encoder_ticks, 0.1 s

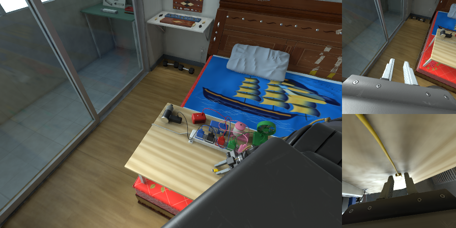R joints -8 65 -55 78 -5 27 27, 270 -450 777, 39 59 -70, -83 56 0, 29. L joints 97 70 -116 117 -20 -13 78, 573 327 1147, 65 -44 -62, -66 -72 -19, 25. Torso joints 907. Base. Head -35 48. Camera 115 -45 1602, 55 -38 -74, -57 -82 0
1954,2784,1428,2933,1986,2358,2353,29,3154,2843,731,3378,1823,1900,2940,25,907,0,0,2048,1650,2593

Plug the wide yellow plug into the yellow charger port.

1953,2784,1428,2934,1987,2357,2353,7,3154,2843,731,3378,1823,1900,2940,25,907,0,0,2048,1650,2593
